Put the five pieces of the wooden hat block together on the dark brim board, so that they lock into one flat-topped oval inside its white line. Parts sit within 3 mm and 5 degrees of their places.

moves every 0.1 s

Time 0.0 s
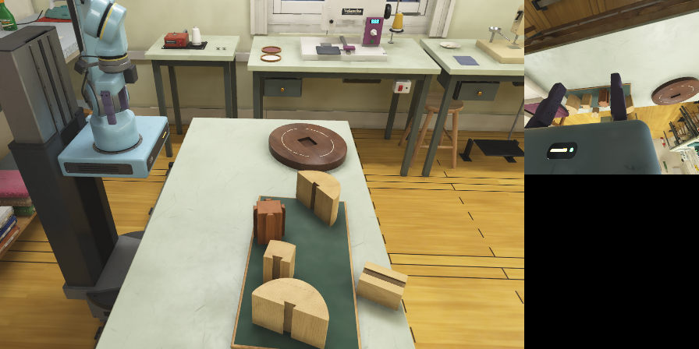C534 R421601469500600500504500600072e385527538

hold
R506502498
R514506496
R526512492500499500500
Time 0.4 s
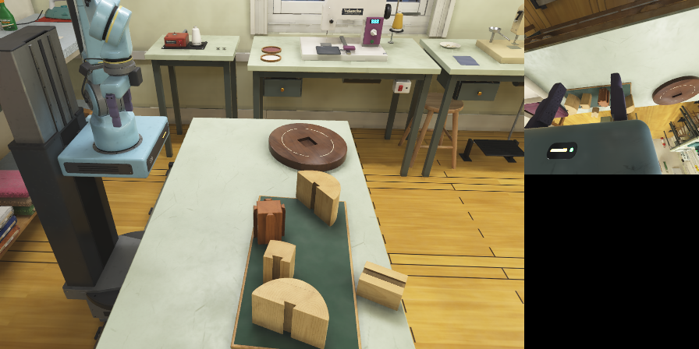C534 R425603468500600500504500600072e387527536

R538517488500498500500
R548521484500498500500
R554523482500498500500
R556524483500498500500
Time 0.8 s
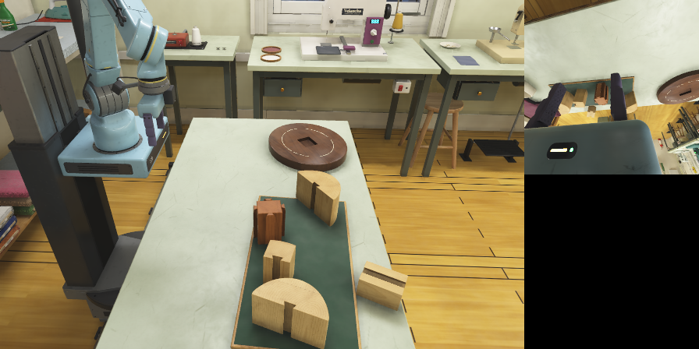C534 R446612461500600500501500600072e399532524

R557525482500498500500
R558526481500498500500
R559526481499498500500
R557524482499497499500
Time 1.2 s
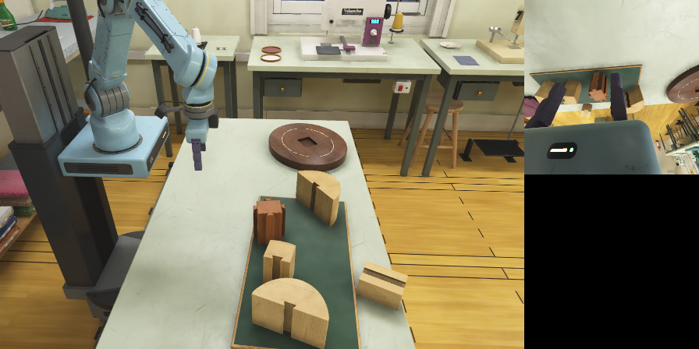C534 R472623453499600500497500600072e418543511

R557524482
R558525481500498500500
R558526481500498500500
R553524483500498499500
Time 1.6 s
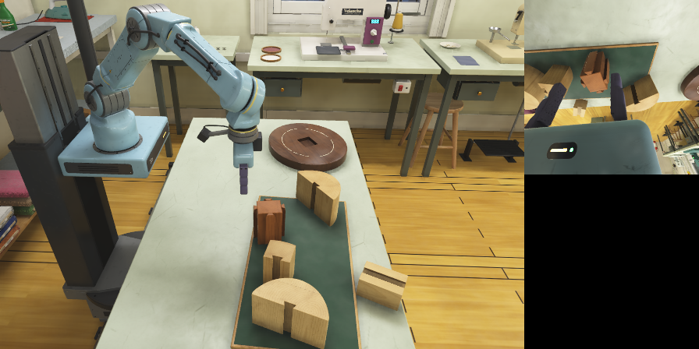C534 R496634445499600501494499600072e436561500

R546521485499498499500
R533519489
R517518494
R506512497
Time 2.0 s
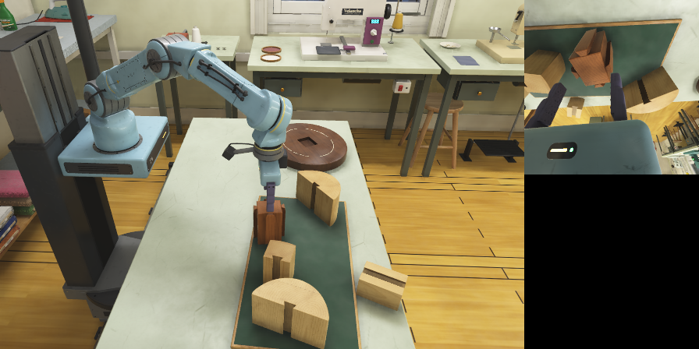C534 R508642442500600500493500600072e447578494

R502505499
hold
hold
hold
R500501501
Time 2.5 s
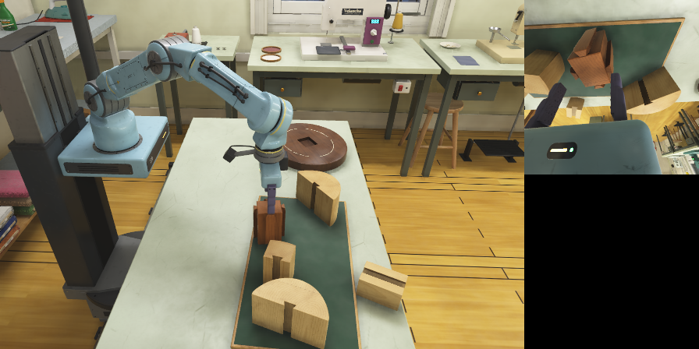C534 R508643441500600500493500600072e447579494

R499508502
R499515503
R500519502500499500500
R500519501
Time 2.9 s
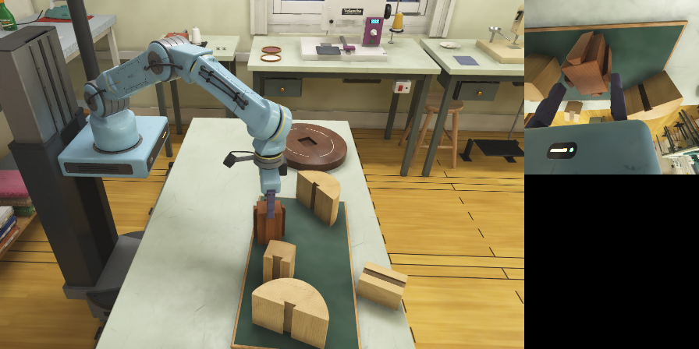C534 R508648442500600500492500600072e447579494

R500517499
R500515498
R500509498
hold
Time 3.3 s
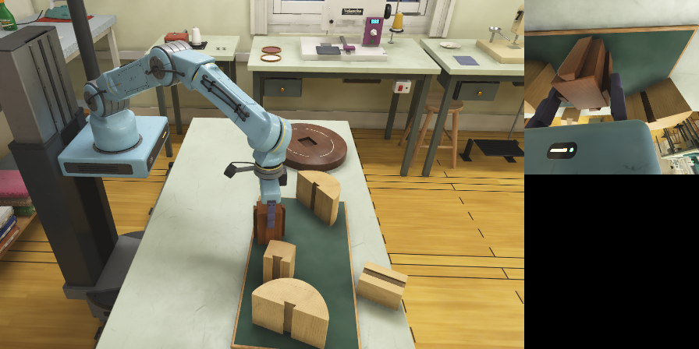C534 R508654442500600500492500600072e448582493

hold
R500499500500500500484
R500500500
hold
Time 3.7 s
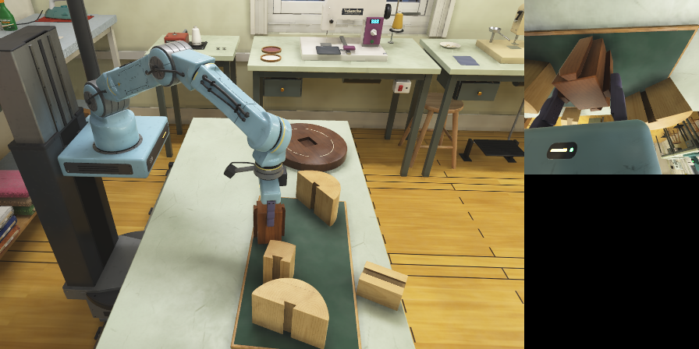C534 R508654442500600500492500600066e448582493

hold
hold
hold
R500490500
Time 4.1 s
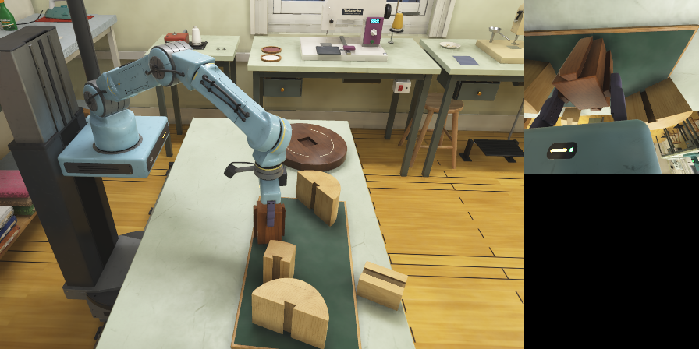C534 R508654442500600500492500600065e448582493

R500479501
R502464504500502499500
R504455509500503500500
R508452520500506500500
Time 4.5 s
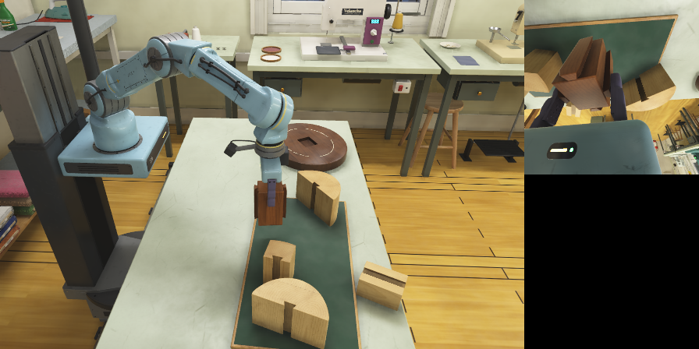C534 R509638445500600500496500600065e447577495

R513456532500510500500
R517467543499513500500
R520480551499516500500
R522490557500517500500
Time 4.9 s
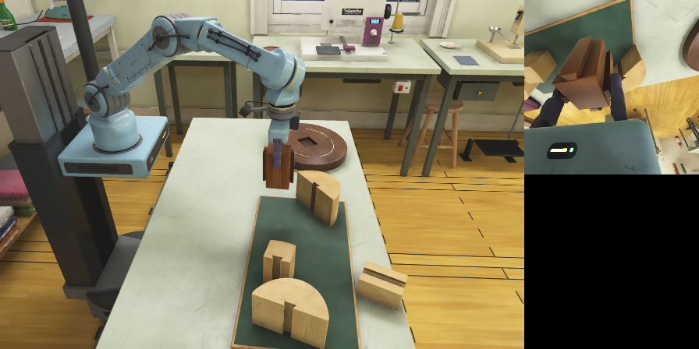C534 R517626465501600500517500599065e448568508

R523497559500518500500
R524499560500519500500
R524499560500518500500
R524499560500518500500
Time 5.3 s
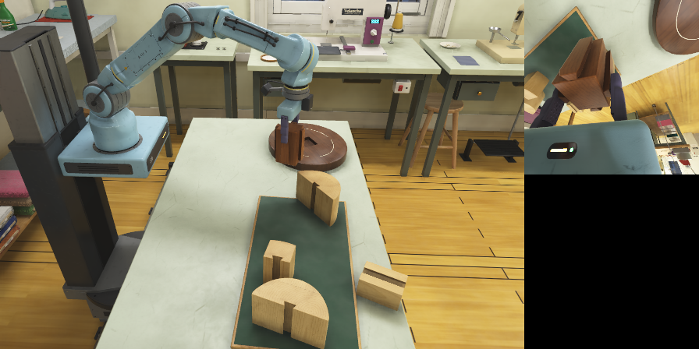C534 R527625491501600500544500590065e453564523

R523500560500519500500
R523500559500519500500
R523500559500518500500
R524500561500518500500
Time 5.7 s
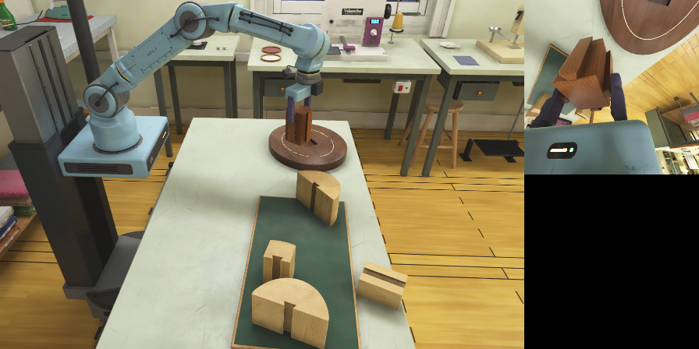C534 R537625517501600500567500574065e458566537

R523500559500518500500
R523502558500518500500
R522506555500517500500
R519517547500515500500
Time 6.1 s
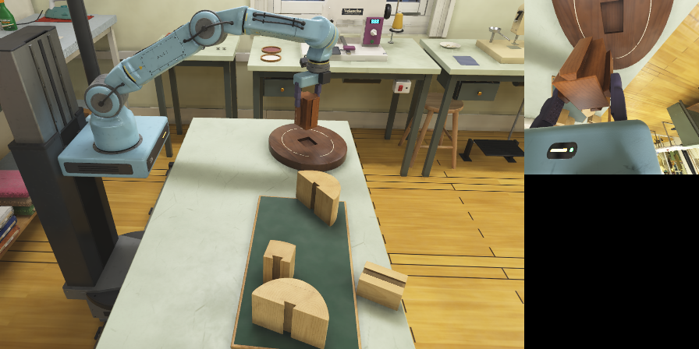C534 R547627542500600500584500554065e465575550

R516528538500512500500
R512536524500507500500
R507537512500503500500
R503530504501502500500
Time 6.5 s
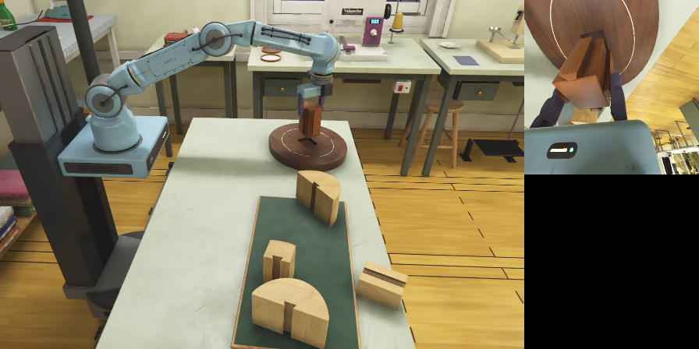C534 R551643551500600500589500545065e470584557

R502520501
R500509499500500500500
hold
hold
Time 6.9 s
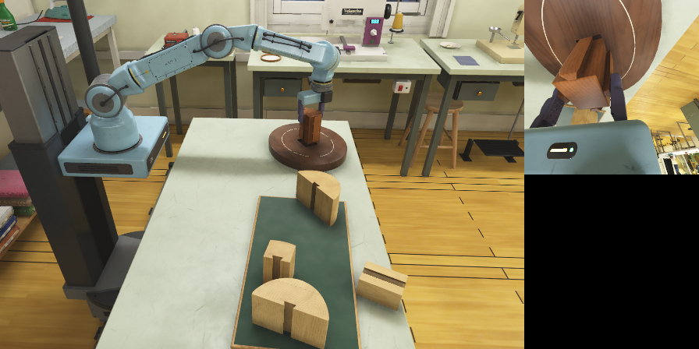C534 R552646551500600500589499545065e471586557

hold
hold
R498501500
R497503500500499500500
R497504500
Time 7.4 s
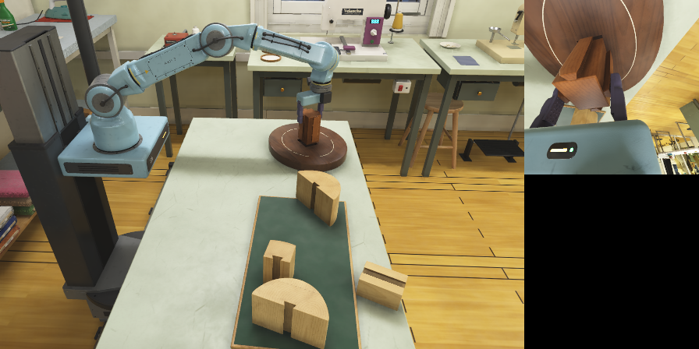C534 R551647551501600500589499545065e470585557

R497504500
R498504500
R499505500
R500505500
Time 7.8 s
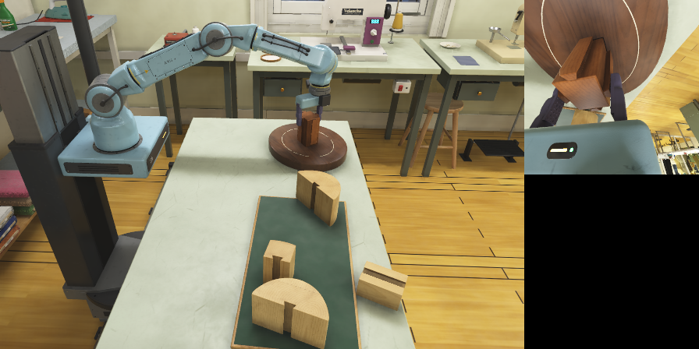C534 R550650551501600500589499545065e470585557

R500505500
R500505500
R500505500
hold
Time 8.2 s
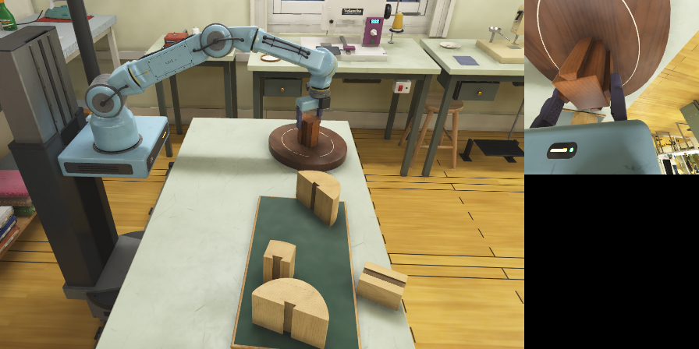C534 R550652551501600500589499545065e470585557

hold
R500500500
hold
R500501500501500500514
hold
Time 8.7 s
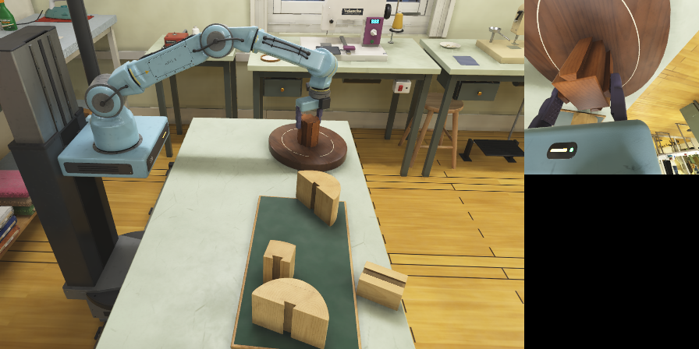C534 R551652551501600501589499546071e470586557

hold
hold
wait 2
R501489501
R502477500499499500500
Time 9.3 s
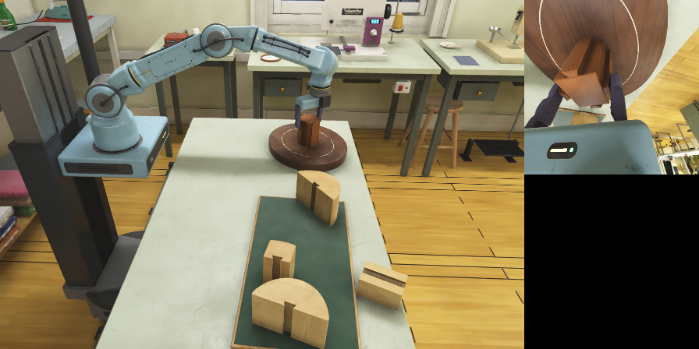C534 R551649551501600501589499546072e470585557

R504464495498497498500
R507460487497494495500
R515473470493487489500
R522495454489481485500
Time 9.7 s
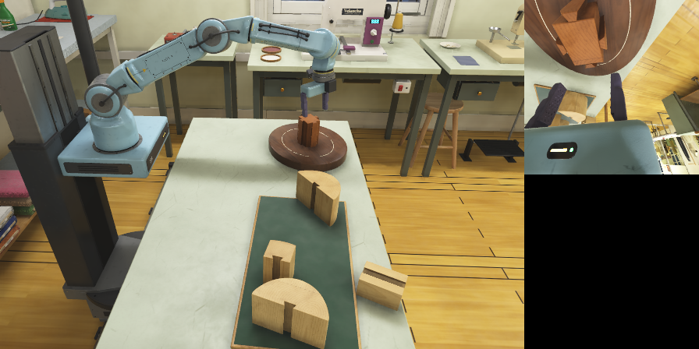C534 R555636542512599494581493558072e469581554

R525509447486478483500
R525510445484477483500
R522509452484479485500
R520510457484482487500
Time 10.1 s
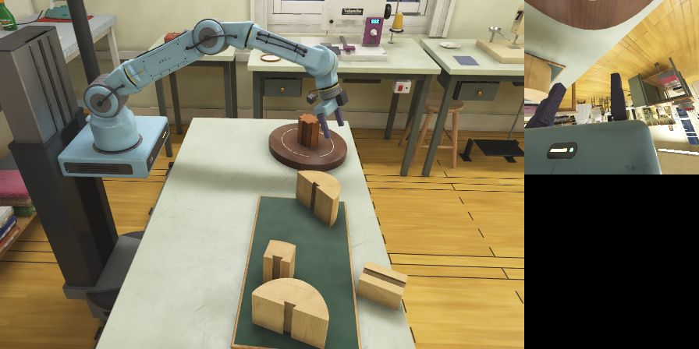C534 R566640520539590480556494583072e467579546

R515507468488488490500
R509504480492493493500
R505503491495496496500
hold
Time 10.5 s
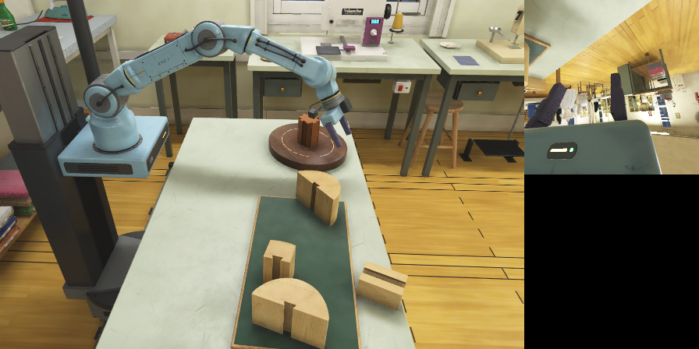C534 R569642512548584475547499588072e467580542

R500501499500500500500
hold
hold
hold
B500496500
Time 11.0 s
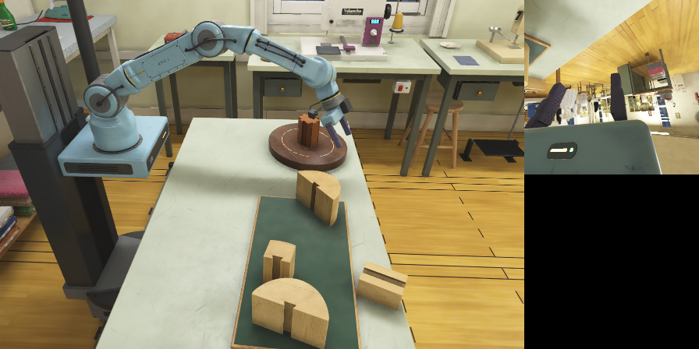C534 R569642512548584476547498588072e468580542

B500488500
R500500499 B500478500
B500469500
B500462500
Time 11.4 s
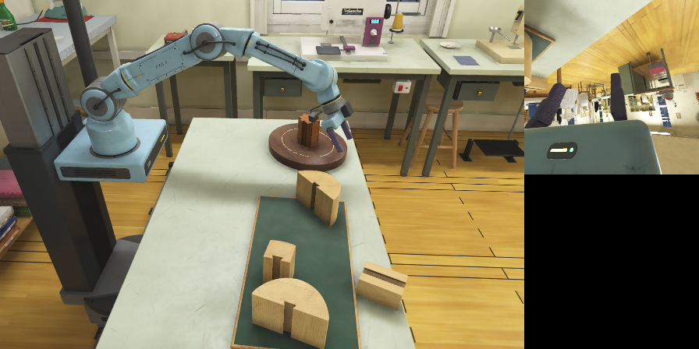C534 R569642504548584475547499588072e467580534

B500455500
B500449500
B500443500
B500439500
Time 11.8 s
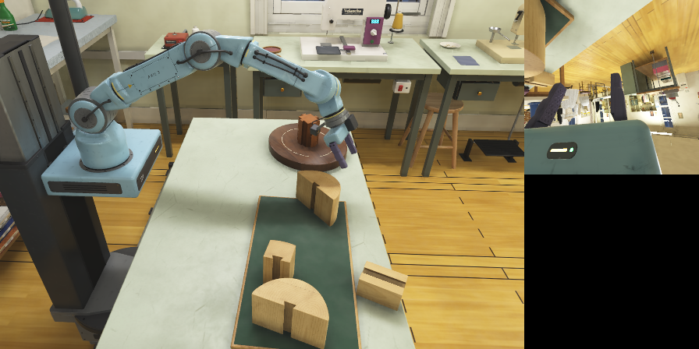C534 R568642482548584475547498588072e466580512

B500435500
B500433499
B500432499
B500434500
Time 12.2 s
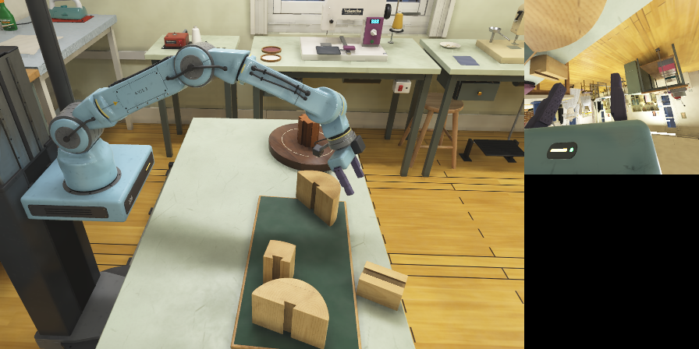C534 R567642452548584475548498588072e465580483

B500435500
B500438500
B500441500
B500446500
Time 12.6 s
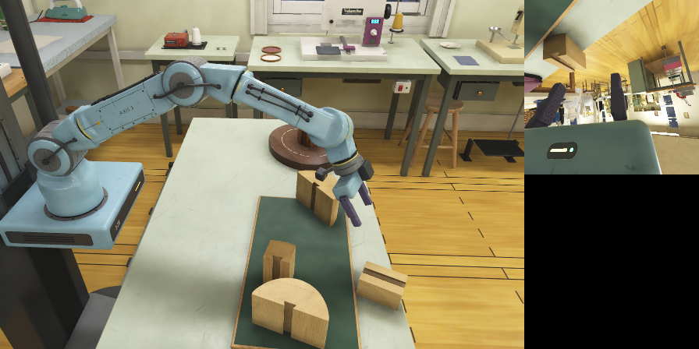C534 R565642425548584476547498588072e464580456

B500452500
B500459500
B500466500
B500474500
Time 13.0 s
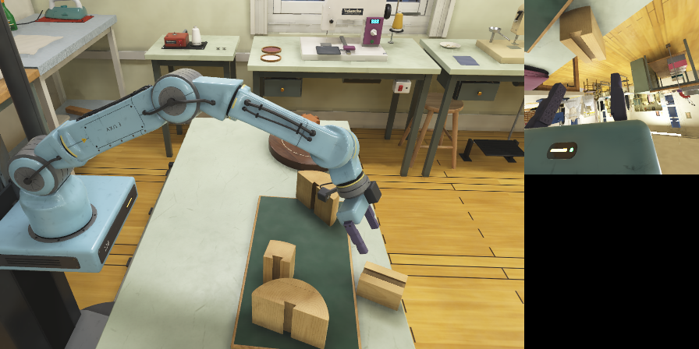C534 R565642407548584476547498588072e463580437

B500483500
B500492500
hold
hold
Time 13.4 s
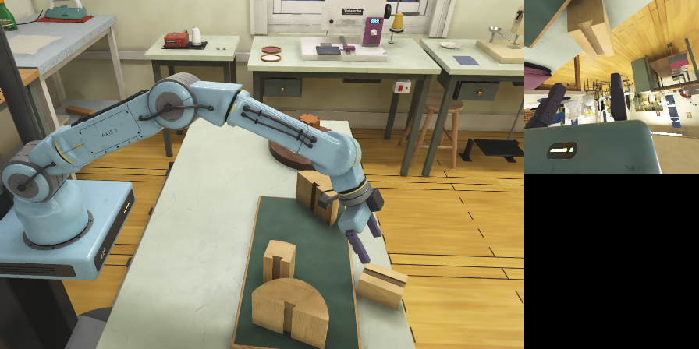C534 R564642402548584476547498588072e462580432

R500508501
R500516501
R500525503
R500527504
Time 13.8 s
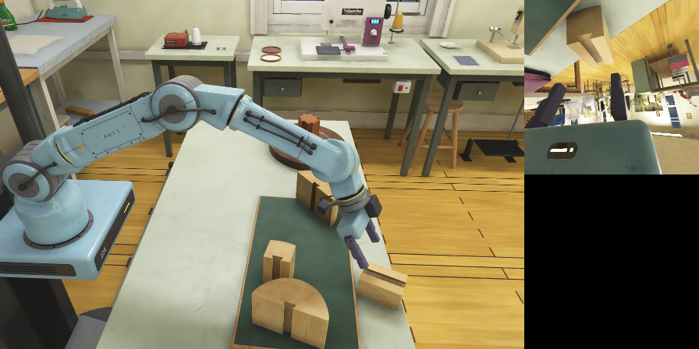C534 R564648403548584475547498588072e464582433

R500523503
R500516502
R500508501
hold
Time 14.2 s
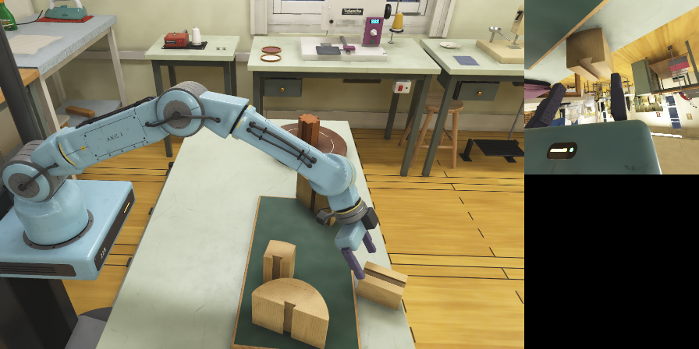C534 R564656404548584475548498588072e465585434

hold
hold
R504506498
R509513496
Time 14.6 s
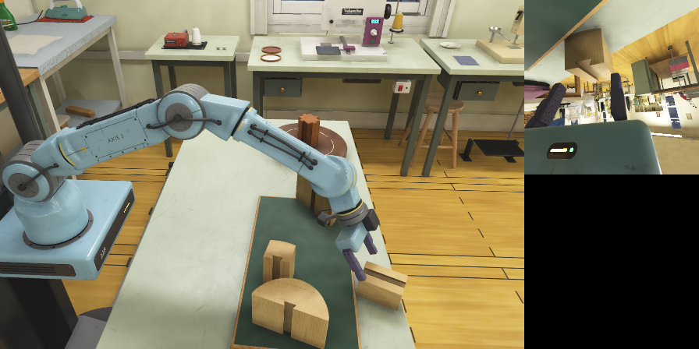C534 R566658403548584475547498588072e466586433

R511517495
R510516495
R509515495500500499500
R508516494
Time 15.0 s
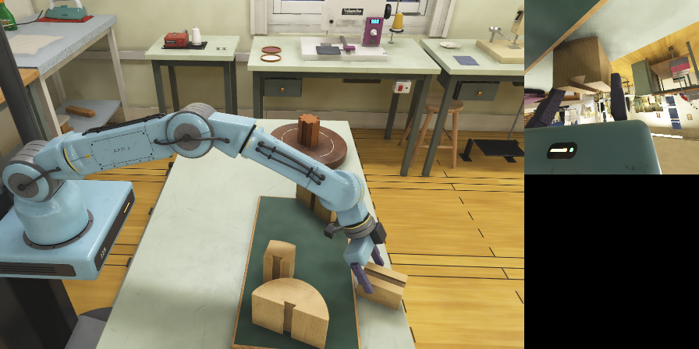C534 R570665401549584475547498588072e469596431

R506514494
R504511494
R502506496
hold
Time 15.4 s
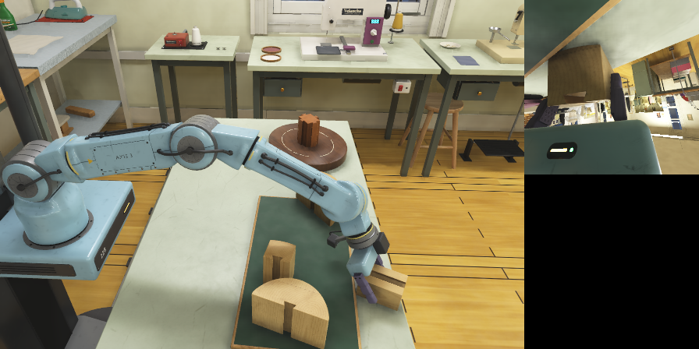C534 R571669399549584476547498588072e471602429

hold
R500499500500500500476
hold
hold
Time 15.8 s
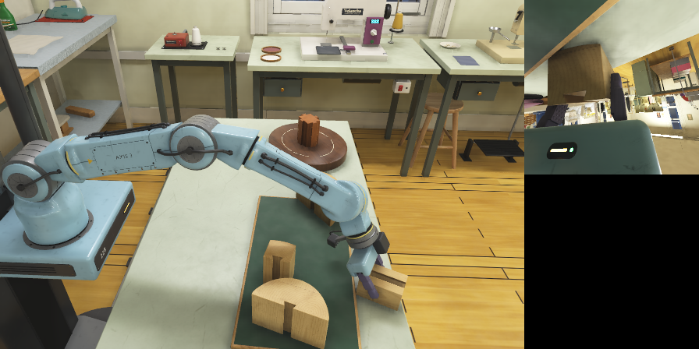C534 R571668399549584476547498588058e471602429

hold
hold
hold
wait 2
R501492499
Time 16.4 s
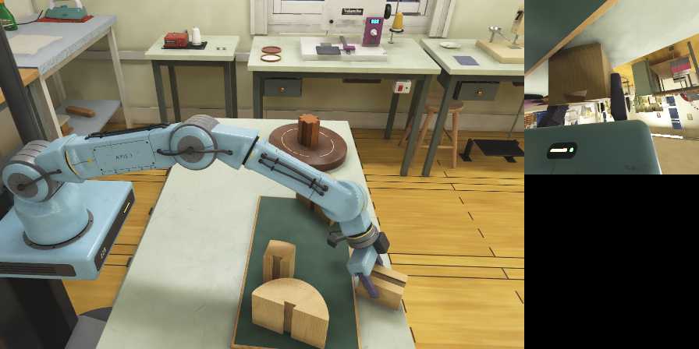C534 R571668399549584476547498588057e471601429

R500483500
R491476506501503501500
R479477515501508502500
R467485525502512502500
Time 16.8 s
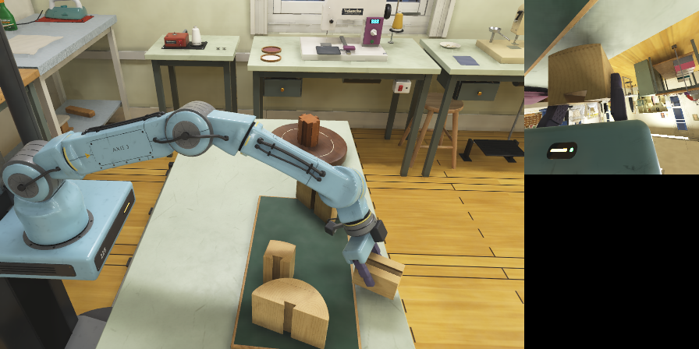C534 R567660402546585474552498585057e468592433

R457494531502515503500
R451499534502518504500
R447500537502520503500
R446500538501520503500
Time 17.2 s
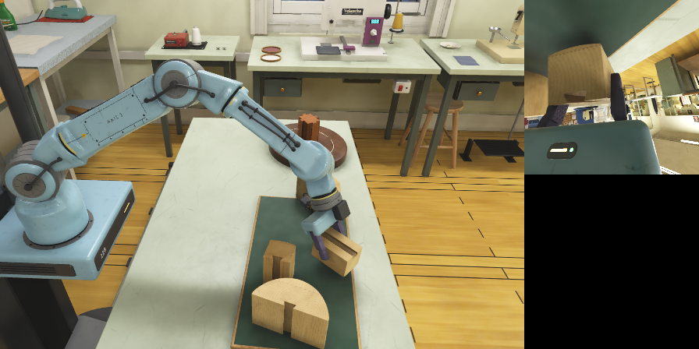C534 R547659416536587467572497569057e460576452

R446500538501521503500
R446500539500521502500
R446499538499521502500
R445499539498521501500
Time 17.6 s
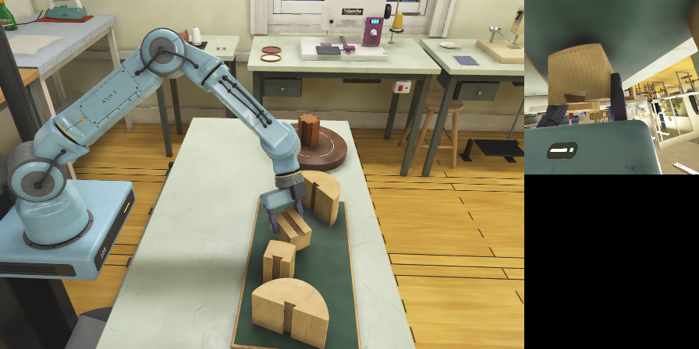C534 R524659433522589459590499544057e449569475

R445499539497521501500
R445500539497521500500
R446500538496520500500
R448501536496519500500
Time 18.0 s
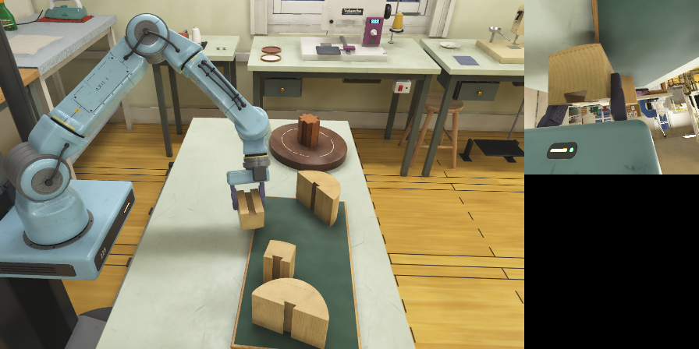C534 R500659449508587451599500515057e434567495

R454502533495517499500
R467507523496512500500
R483513512498507500500
R494512503
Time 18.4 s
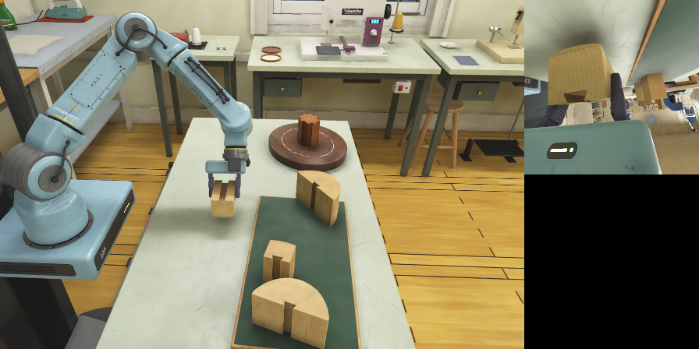C534 R486662459499584446600499497057e425570507

R498506502
hold
hold
hold
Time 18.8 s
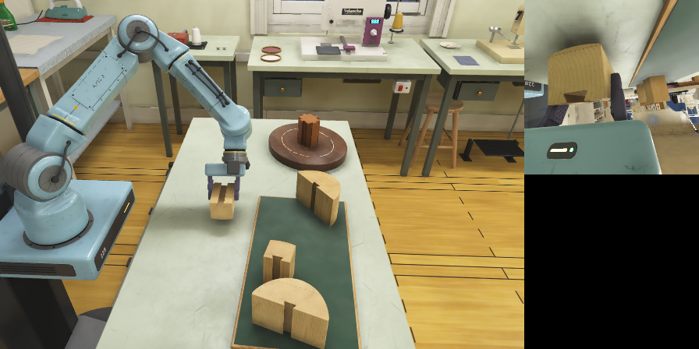C534 R485664459499584446600499496057e425571507

B500504500
B500515500
B500529500
B500542500
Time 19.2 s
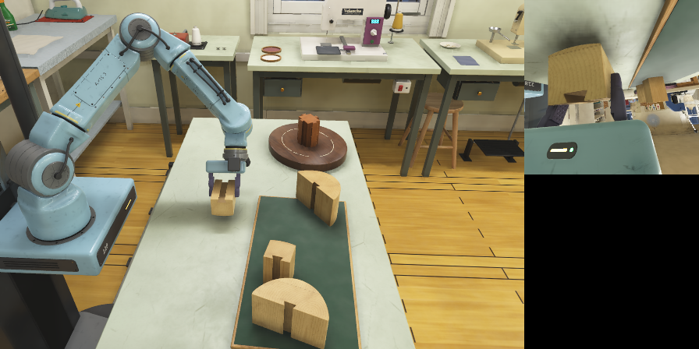C534 R486663465499584446600499496057e425571513

B500551500
R500499500 B500557499
B500558499
B500557500
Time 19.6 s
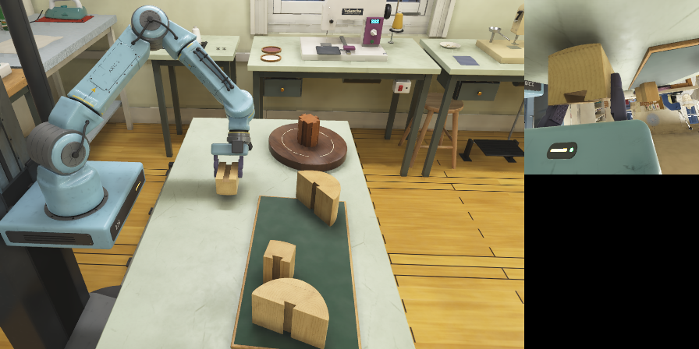C534 R487663489499584446600499496057e426571537

B500551500
B500543500
B500532500
B500518500
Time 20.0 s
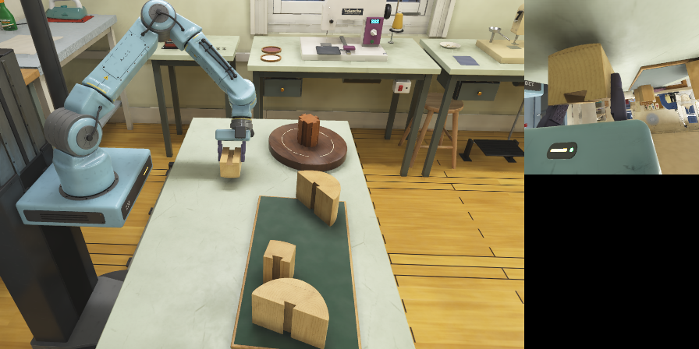C534 R488663509499584446600499496057e427571556

hold
hold
hold
hold
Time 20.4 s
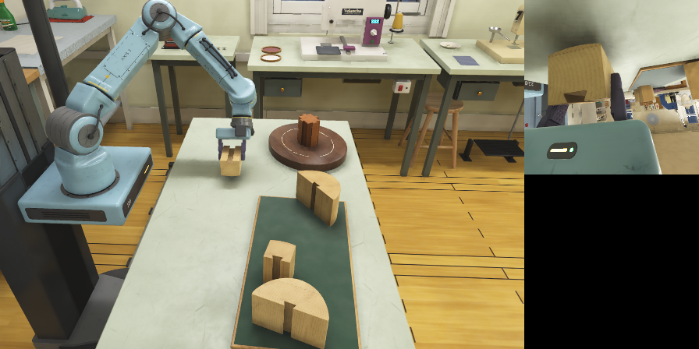C534 R488663509499584446600499496057e427571557

hold
hold
R500500500
R500503500
R500505500
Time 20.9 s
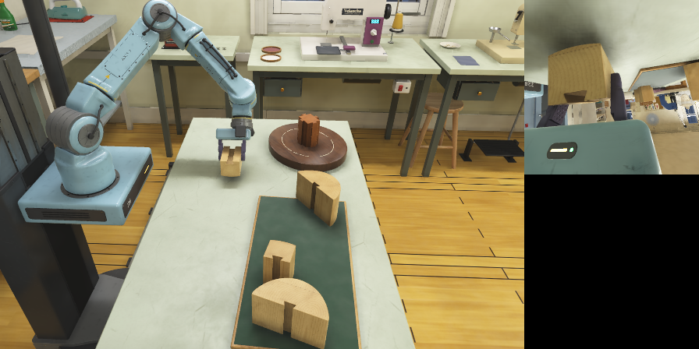C534 R488664509499584446600499496057e428571558

R500505500
R500505500
R500505500
R500505501
